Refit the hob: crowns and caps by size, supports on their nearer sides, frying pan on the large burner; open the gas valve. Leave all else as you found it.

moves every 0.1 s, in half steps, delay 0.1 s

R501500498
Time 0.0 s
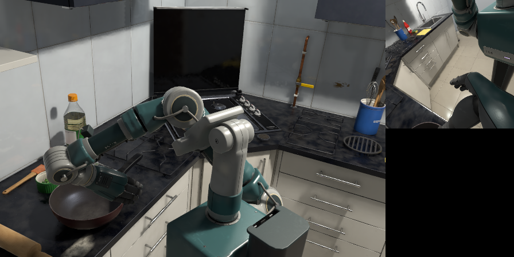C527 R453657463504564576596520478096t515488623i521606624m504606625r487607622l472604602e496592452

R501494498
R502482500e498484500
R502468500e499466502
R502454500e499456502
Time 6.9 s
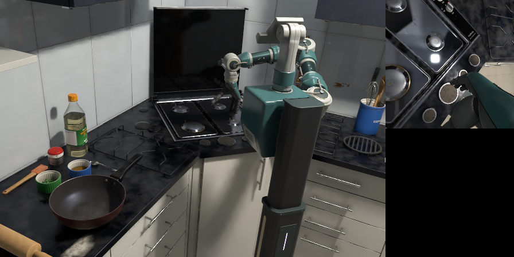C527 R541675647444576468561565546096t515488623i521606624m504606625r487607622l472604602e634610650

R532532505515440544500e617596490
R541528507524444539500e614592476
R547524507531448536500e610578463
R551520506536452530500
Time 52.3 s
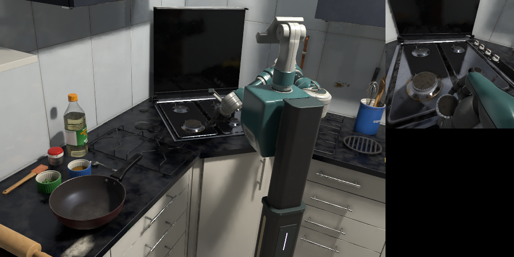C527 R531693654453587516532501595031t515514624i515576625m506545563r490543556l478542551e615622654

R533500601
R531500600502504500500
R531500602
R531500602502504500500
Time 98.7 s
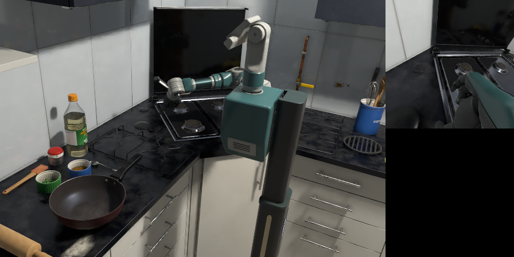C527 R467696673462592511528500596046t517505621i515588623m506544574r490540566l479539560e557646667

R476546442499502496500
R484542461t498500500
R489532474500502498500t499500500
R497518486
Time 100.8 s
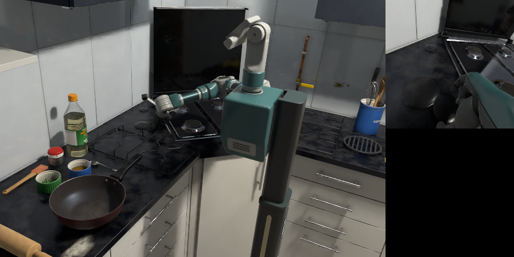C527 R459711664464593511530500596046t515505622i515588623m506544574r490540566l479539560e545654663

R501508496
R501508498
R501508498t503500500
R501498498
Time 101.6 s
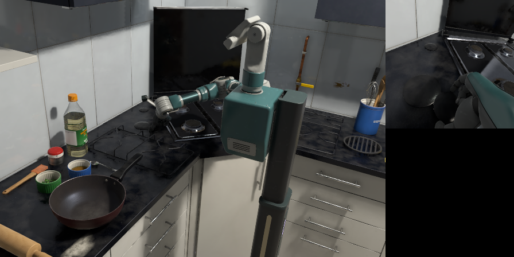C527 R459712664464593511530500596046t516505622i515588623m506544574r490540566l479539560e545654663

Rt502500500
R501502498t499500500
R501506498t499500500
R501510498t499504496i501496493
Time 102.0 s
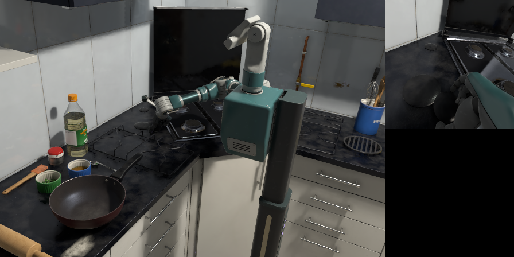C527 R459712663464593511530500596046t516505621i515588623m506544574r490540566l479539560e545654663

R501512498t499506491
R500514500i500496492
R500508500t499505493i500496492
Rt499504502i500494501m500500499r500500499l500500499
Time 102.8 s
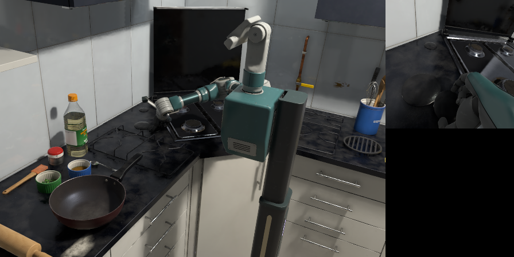C527 R459713664464593511530500595037t516511616i515582616m506544570r490540562l479539556e545655663

Rt499503500m500500497r500501498l500501498
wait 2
R499502496
R499498496
R499494496
R501488496
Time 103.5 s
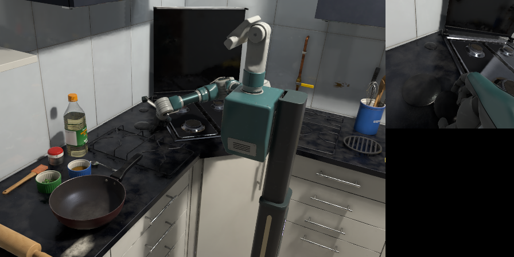C527 R459713664464593511530500595037t515511616i515582616m506544568r490541561l478540555e545655663

R501480498
R501470498t500505499i501496499m500500501
R504462501t500506499i501495499
R508454508t501507499i501494499m500500499r500501499
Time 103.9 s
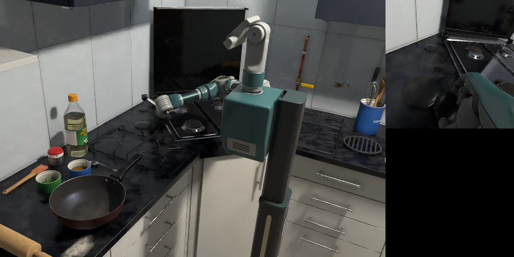C527 R459709663464593511530500596036t515512616i515581616m506544569r490541561l478540555e546653663

R518438524t501508499i501493499l500500499
R533430541t501509498i501492498m500500498r500501498
R548444562t501510498i501491498
R558468576m500500498l501500499
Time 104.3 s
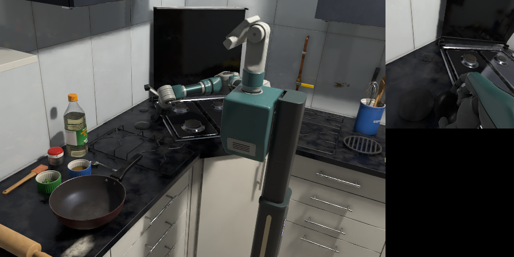C527 R464696670464593511530500596035t515512616i515581616m506544567r490542560l478540554e555646667

R564486585t501512498i501490498r500500499
R565496587i501489498r500500498l500501498
R565500587501502498500t501514497i501488497m500501499
R565498587
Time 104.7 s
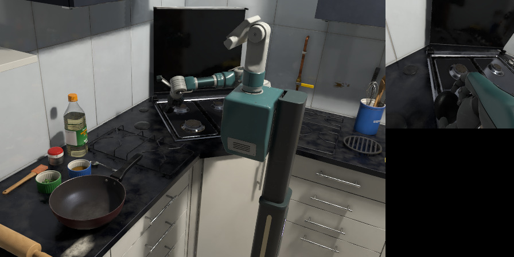C527 R478694689464593511530500596035t515512616i515580616m506544565r490542558l478541553e572642669

R567498589t502516497i502487497m500501498r499501499
R567498589
R566502587
R564506583
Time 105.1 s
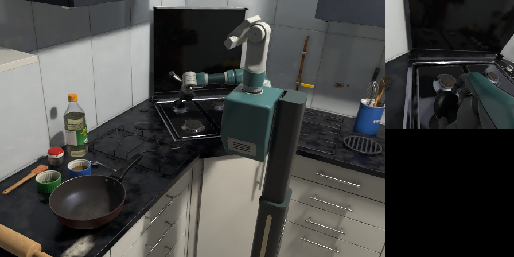C527 R494694711465593512530500595036t516512616i516580615m506545563r490543557l478541552e585638668

R555522573
R543536557500502500500
R529538536
R517532520m500500499r500501499l500500499
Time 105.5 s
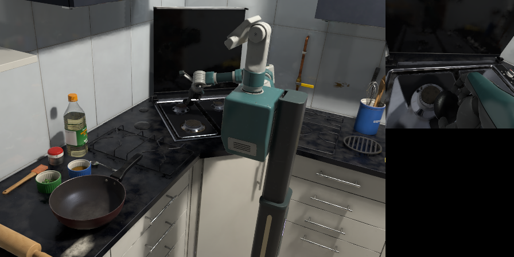C527 R503700723465593512531500595036t516512616i516580615m506545563r490543557l478541552e590638667

R510516508
R504504499
hold
hold
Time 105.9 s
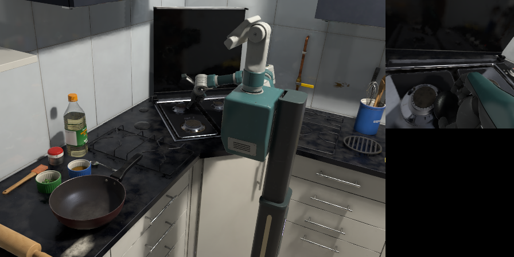C527 R504704725465593512531499595036t516512616i516580615m506545563r490544556l478541551e590638667

R498498500497500497500
R495496503494500491500
R489494507489500482500
R488494509486498477500
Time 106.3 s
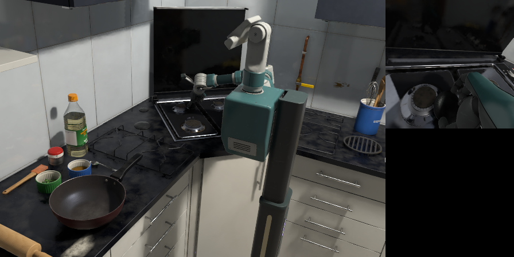C527 R504703726471595507531502595036t516512616i516580615m506545562r490544556l478541551e586639668

R484494510484498475500
R486494510486500475500
R489494505489500480500e448500505
R494496501493500487500
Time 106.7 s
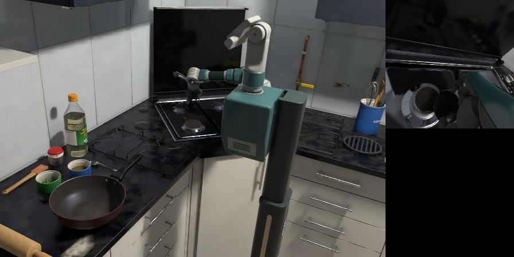C527 R501703728488599496531508595036t516512616i516580615m506545562r490544556l478541551e575640669

R500496500497500495500
hold
hold
hold
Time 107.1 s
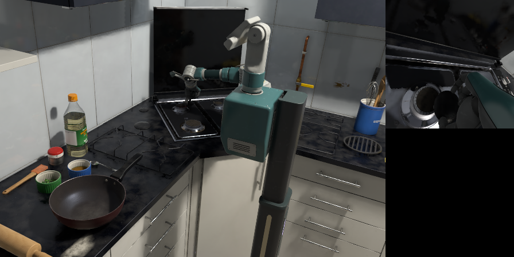C527 R501703728490599494531509595036t516512616i516580615m506545562r490544556l478541551e573640669

R488498501
R472498505
R460500506
R456504507
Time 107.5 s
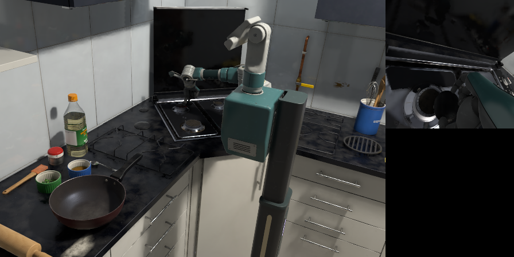C527 R497703729490599494531509595036t516512616i516580615m506545562r490544556l478541551e567641669

R466508504
R480512503
R494508499
hold
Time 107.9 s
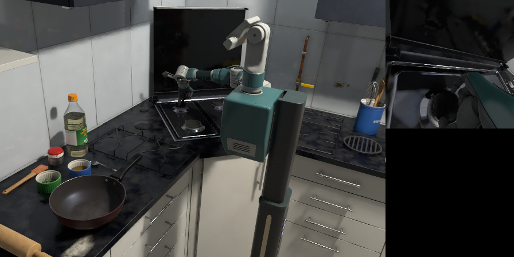C527 R490706731490599494531509595036t516512616i516580615m506545562r490544556l478541551e561643668

hold
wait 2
R501498498
R501500498t501517496i501486497
R500502498
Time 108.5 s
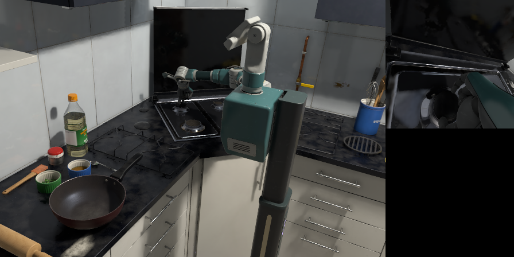C527 R491706731490599494531509595036t516512616i516580615m506545562r490544556l478541551e561643668

R500504498
R501504498
R501504496
R501506496
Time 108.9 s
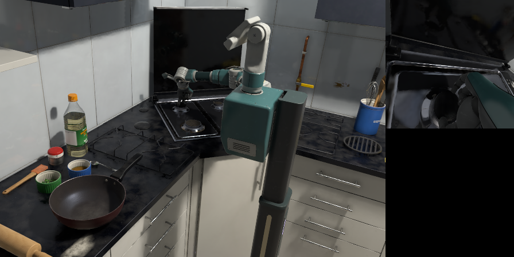C527 R490707731490599494531509595036t516512615i515580615m506545562r490544556l478541551e561643668

R501498498
R501492498
hold
hold
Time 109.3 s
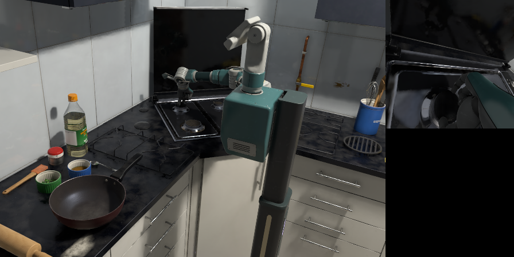C527 R490707731490599494531509595036t516512615i515580615m506545562r490544556l478541551e561643668

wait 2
Rt500510498i501491499
Rt500502500i500498500
Rt500499501i500501501
Rt500499503i500501503
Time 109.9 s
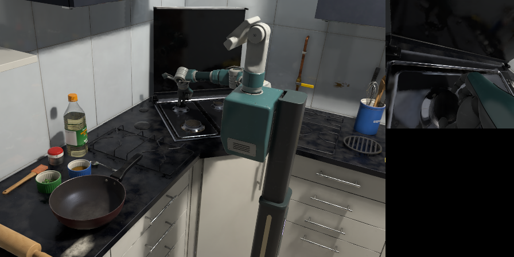C527 R490707731490599494531509595037t516511615i515581616m506545562r490544556l478541551e561643668

Rt500498504i500502504
Rt500496506i500505508m500499503r500499502l500500501
Rt500497505i500506506m500499506r500498506l501499504
Rt501496504l500499503
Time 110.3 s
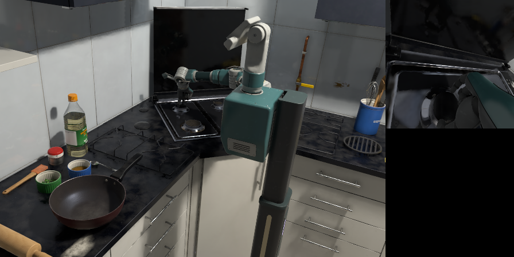C527 R490707731490599494531509595044t516506622i514588624m506544567r490542560l478541554e561643668

Rt500498502m500500504r500498503l500500502
Rr500499501l500500502
R501494496
R501480496
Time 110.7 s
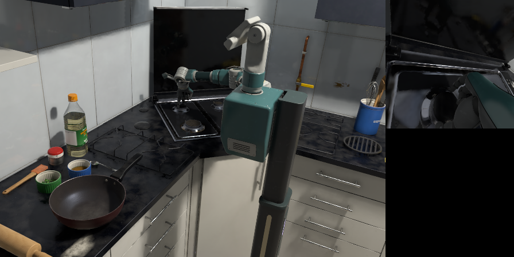C527 R490707731490599494531509595046t516505624i514588624m506544569r490541562l478540556e561643668

R505464497m500500501r500500501
R517446492m500499503r500500502l501500501
R522446490t499499500i500501500m500499504
R515466492m500500503r500500502l500500502
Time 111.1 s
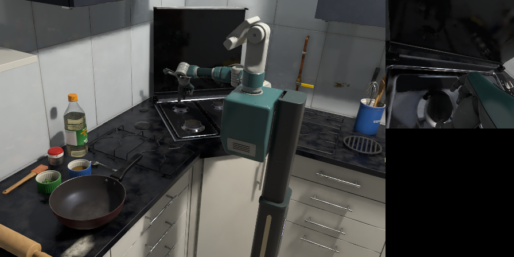C527 R493697730490599494531509595046t516505624i514588624m506543572r490541563l478540557e565640669

R505490497m500500502r500500502
hold
Rm500500501l501499501
R497494495500498500500t500502497i500496493r500500501l501499501
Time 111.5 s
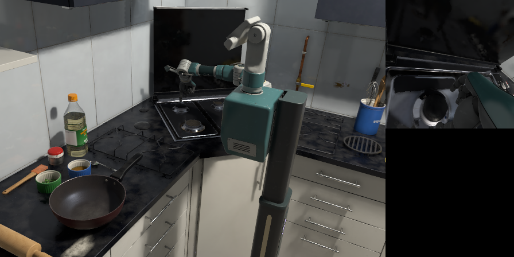C527 R493696730490599494531509595047t515504624i514589624m506543574r490540565l478540559e565639669

R488482495501494504500t500504492i501495492l501499501
R469478491504490507500t500504493i500496493
R441484488505484511500t500503493i500499496
R416494484505480513500t500504499i500497499m500500499r500500499
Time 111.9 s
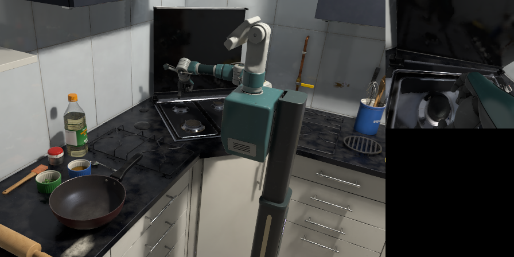C527 R484693729485599495521508597039t515510615i515583615m506543574r490540566l479539559e563639669

R403498483505478513500t499501498i500500499m500501500r500499500
R399500482506478515500t500500499m500500501r500499500
R399502482506478515500m500500501r500500501
R405510482506478515500r500501500
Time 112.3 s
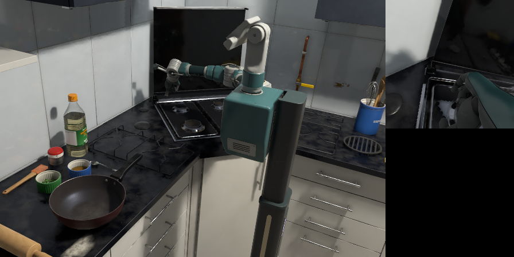C527 R462694726476597495505506600038t515510614i515583615m506544575r490540566l479539559e551641667

R416522484506478515500
R428536485506478515500
R441546488506480515500
R454548491505484513500
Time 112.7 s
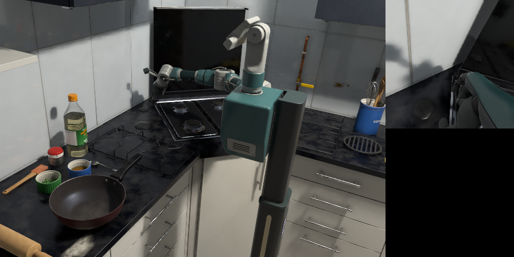C527 R448701724468594495490502600038t515510614i515583615m506544575r490540566l479539559e541646663

R469542493502488510500
R482528494501492506500
R495512495503496503500
hold
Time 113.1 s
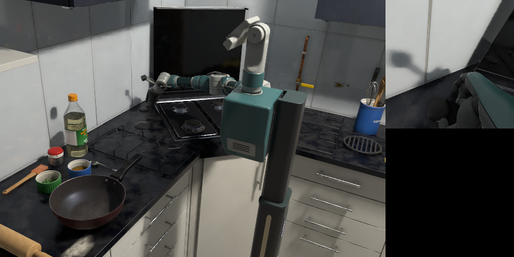C527 R442708723463593494484500599038t515510614i515583615m506544575r490540566l479539559e538650661

hold
hold
hold
R502498493
hold
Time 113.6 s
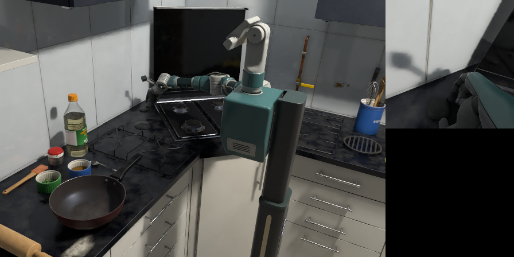C527 R443708723463593494484500599038t515510614i515583615m506544575r490540566l479539559e538650661

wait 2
R501498496
R499502494
R494504493
R494506491
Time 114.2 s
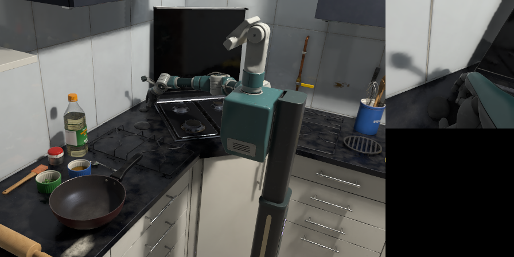C527 R442708723463593494484500599038t515510614i515583615m506544575r490540566l479539559e537650661

R494506491
R496506493
R496506493
R494506493
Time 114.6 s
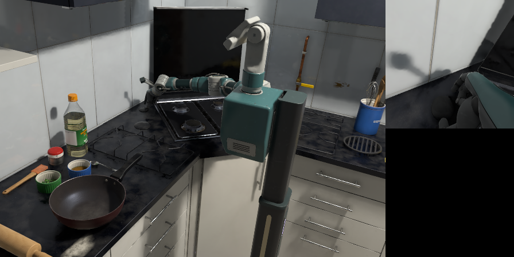C527 R441710722463593494484500599038t515510614i515583615m506544575r490540566l479539559e535651660

R494506493
R496504493
R496504493
R498506492
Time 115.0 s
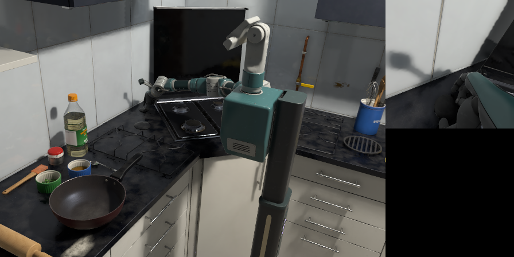C527 R439712721463593494484500599038t515510614i515583615m506544575r490540566l479539559e533652659

R499506494
R501506496
R501506496
R503506495
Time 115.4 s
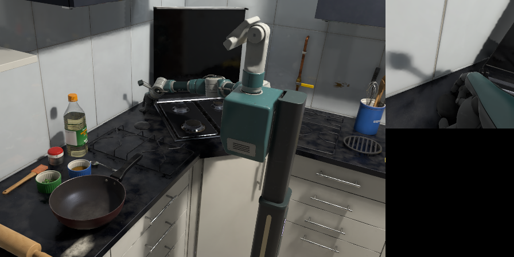C527 R438714721463593494484500599038t515510614i515583615m506544575r490540566l479539559e532653658

R503506495
R501498496
hold
hold
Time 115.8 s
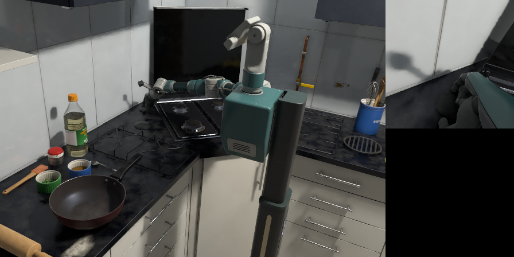C527 R438714721463593494484500599038t516510614i515583615m506544575r490540566l479539559e532653658

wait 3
R503500497t499500500
R503506497500500500500
R503510495t499503496i500497496
R503512495t500505493i501495492
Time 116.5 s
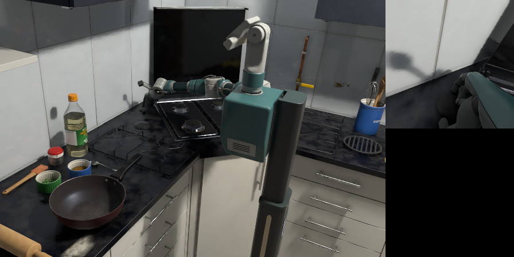C527 R438714721463593494484500599037t516511613i515582614m506544575r490540566l479539559e532653658

Rt500505494
Rt500504497i501496497
Rt500501500i500499500
Rt500504500i501496500m500500498r500500499l500500499
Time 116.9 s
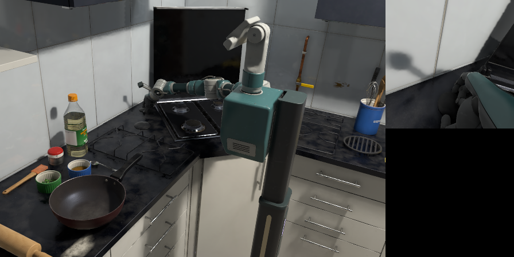C527 R438716721463593494484500599031t516516607i516579608m506544575r490540566l479539559e532654657

Rm500500497r500500497l500500498
Rm500500497
Ri500496499m500500497r500500497l500500498
hold
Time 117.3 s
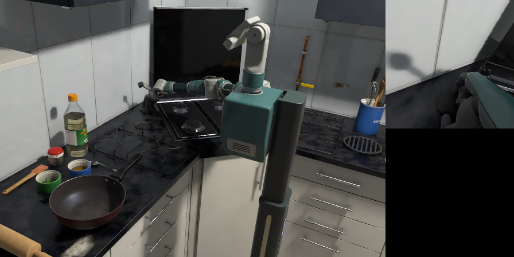C527 R439716721463593494484500599030t516516608i516578608m506544572r490540563l479539558e532653657

Rm500500498
hold
hold
R501496496
R501492496
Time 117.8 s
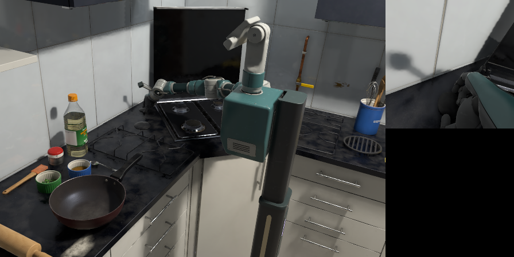C527 R439716721464593494484500599030t516516608i516578608m506544569r490540562l478539557e532653657

R501488496
R503482497t500505499i501495499r500501499l501501499
R503474497
R503468497t500506498i501494498m500500498r500501498l500501498
